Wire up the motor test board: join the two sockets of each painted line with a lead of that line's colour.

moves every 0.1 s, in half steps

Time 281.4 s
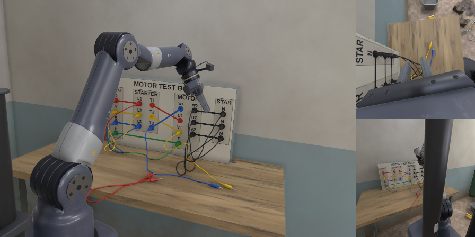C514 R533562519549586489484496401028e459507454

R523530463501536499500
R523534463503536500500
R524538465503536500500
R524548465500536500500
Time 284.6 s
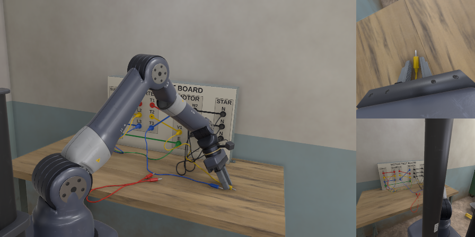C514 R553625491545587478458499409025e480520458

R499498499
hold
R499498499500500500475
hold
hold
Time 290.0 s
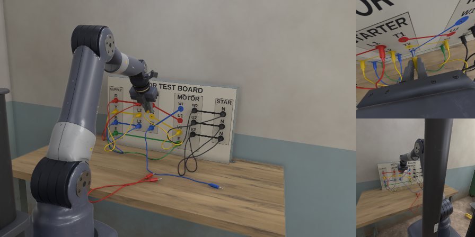C514 R472576564518583552594500467011e443503453

R487554521
R493544524
R498526524
R504510521
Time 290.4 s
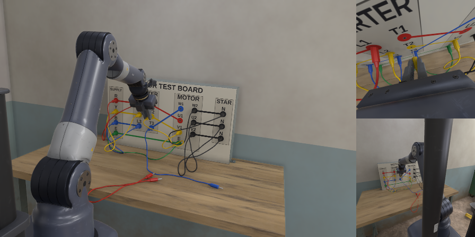C514 R471585569518584552594500467011e444506460

R505502520
R506500514
R504498507
hold
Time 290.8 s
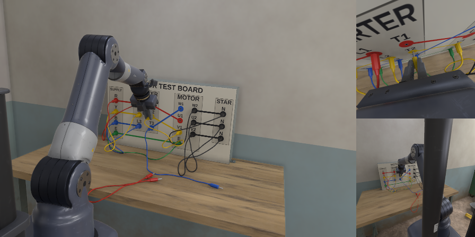C514 R472585572518584552594500467011e445508463

hold
R501496499
hold
R501496501
R506498514503500500500
R510500527504500499500
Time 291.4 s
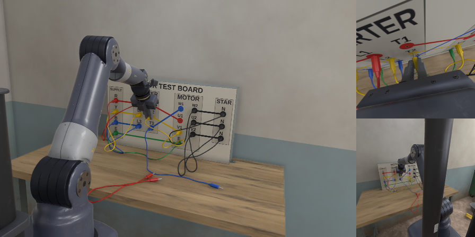C514 R472585574518584552594500467011e445509464

R514500534506500497500
R514500534
R514500534
R511500531507500499500
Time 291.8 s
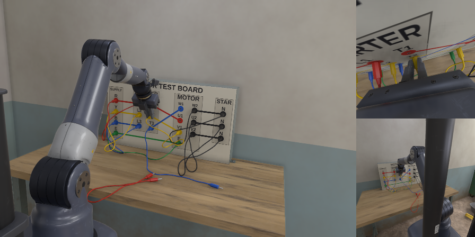C514 R473585576518584551594499467012e446512467

hold
R508500523509500497500
R506500511509500497500
R501498501507500499500
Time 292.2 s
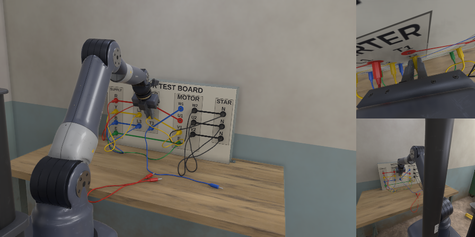C514 R473585576518584551594500467012e446511467

R501498499503500500500
hold
hold
R501498499501500499517
hold
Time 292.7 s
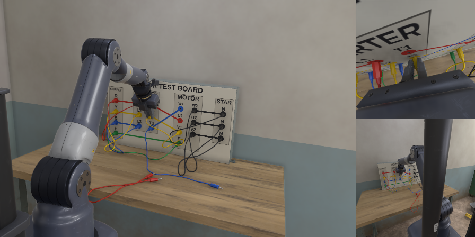C514 R473585576518583552594500467013e445511466

R499492493500500500500
R496482487
R495470477500502500500
R495464463500504500500
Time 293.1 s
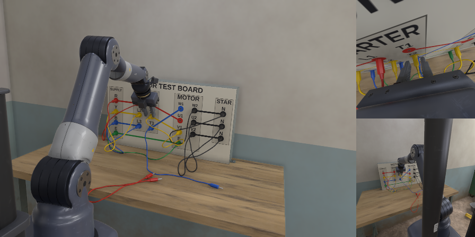C514 R472581573519584552594500466028e445509463

R498470443500512500500
R502484428499520501500
R505502414499528501500
R508516402499534501500
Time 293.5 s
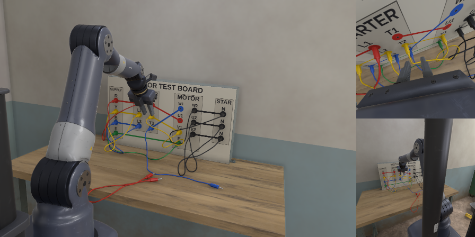C514 R472578559525584548589500454028e442502451

R511526397497536503500
R512530395496536501500
R511536397496536501500
R509540398497536503500
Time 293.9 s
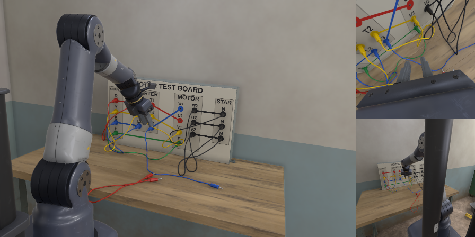C514 R474585536536585538573500432028e439497439

R509542401499536501500
R509544401499536501500
R508548402497536503500
R508550405497534503500
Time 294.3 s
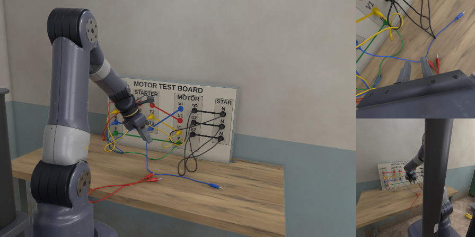C514 R476595515544586527552500415028e437495431

R507548410499532501500
R506544418499530501500
R505534439499522501500
R503524460499514501500
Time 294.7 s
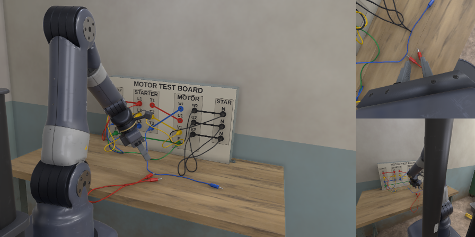C514 R477604498548586517533500406028e437494428

R502512482
R501502496
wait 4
R500500500
hold
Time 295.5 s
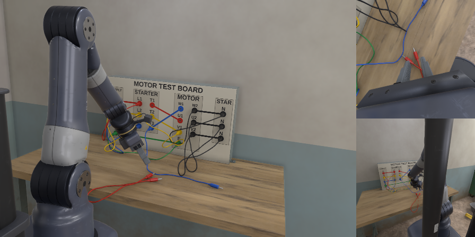C514 R477605495548587515531499405028e437494428

R500500500
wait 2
R501500504500496500500
R503502506500488503500
R504504510499480504500
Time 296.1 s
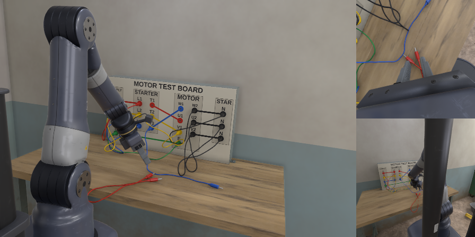C514 R477606496545587518537500407028e437494428

R504506516499472504500
R504508518499466504500
R504512518499464504500
R504516518496464504500
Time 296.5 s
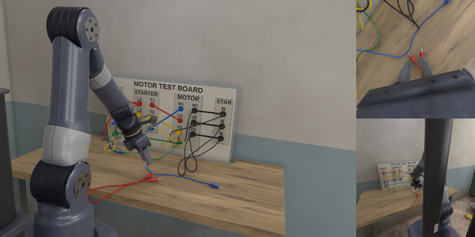C514 R478608501537589527559500419028e439494429

R504520518496464504500
R504524518496464504500
R505530517496466504500
R504540516497470503500
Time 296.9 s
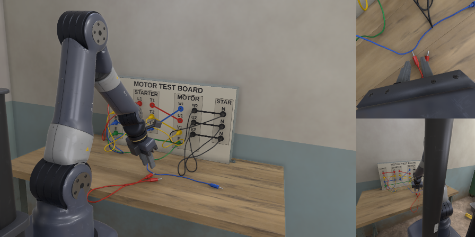C514 R479614505526591532578500437028e442496434

R503546511499476501500
R501546504499486501500
R500540500499494501500
R500528500
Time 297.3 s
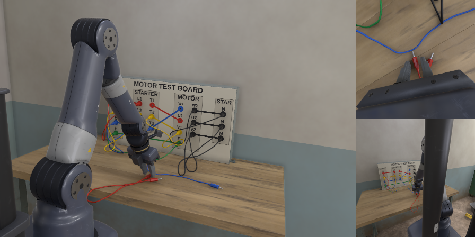C514 R479624506522592533583500445028e447499443

R500518500
hold
hold
hold
R501500499500500500472
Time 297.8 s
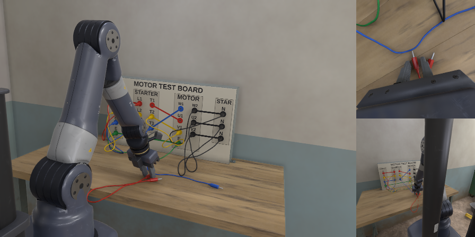C514 R479625506522592533583500444028e448500445

hold
hold
hold
R499498499
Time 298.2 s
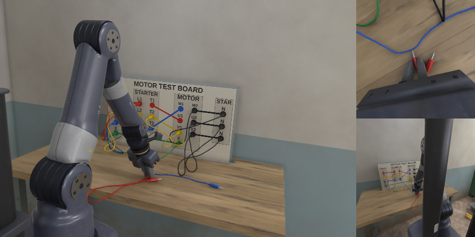C514 R479626506522592533583500444012e448500445

hold
R500494500
R500484500
R500466497
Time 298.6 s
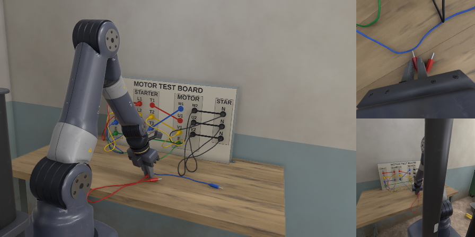C514 R479624506522592533583500444012e447499444

R499446496
R499428496500498500500
R499412499500494500500
R503406511500492500500
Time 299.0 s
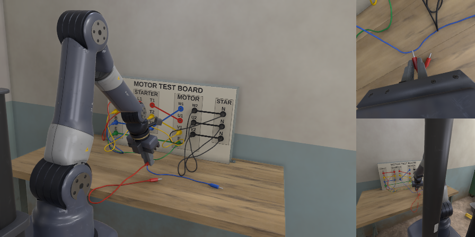C514 R479609505522592534584500446012e442495431

R508406531500492500500
R515410552500490500500
R519418571500490500500
R523430581500490500500
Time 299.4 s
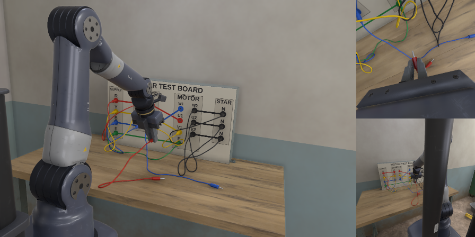C514 R482590516519592535588500452012e440494428

R526440589501490499500
R529446595503490500500
R529454598501488501500
R530462596500488500500
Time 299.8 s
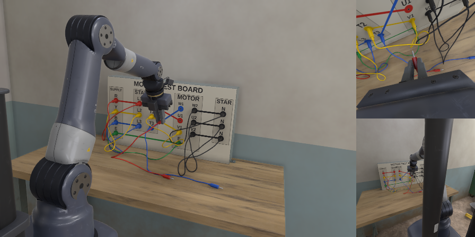C514 R488578537516592536591500459012e446498441

R527468594501488499500
R523474578501490499500
R516484557501494499500
R508492531503496500500
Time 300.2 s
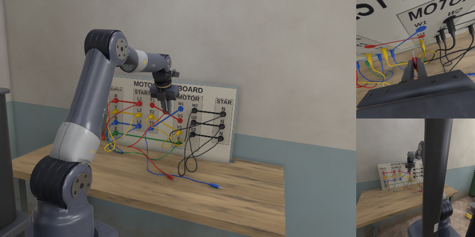C514 R493573554514592537594499466012e452505455

R504494510
R503496500
hold
hold
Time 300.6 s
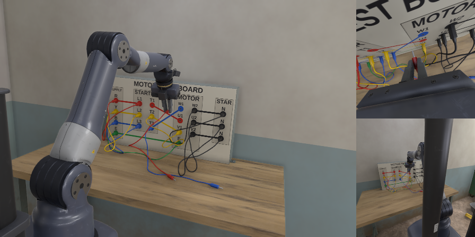C514 R493572556513592538594500467012e453506456

hold
hold
R499496496
hold
hold
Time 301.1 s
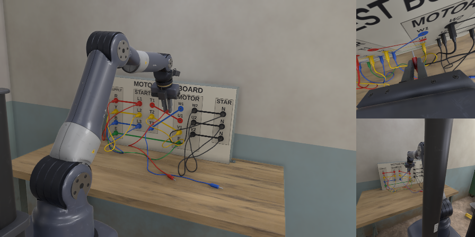C514 R493572556513592538594500467012e453506456

hold
R510512499
R521526499
R534542497
R541552499
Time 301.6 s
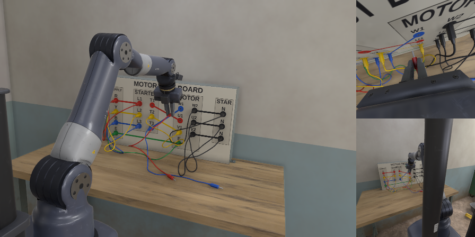C514 R497577556513592538594500467012e455507458

R540548506
R530530513
R517512517
R510502518
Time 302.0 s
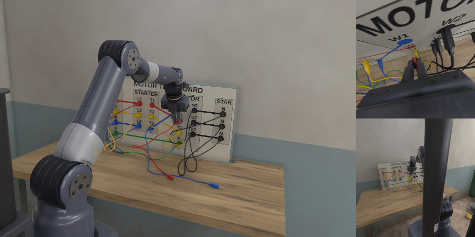C514 R504585558513592538594500467012e459512462

R506498514
R504498510
hold
R501498501
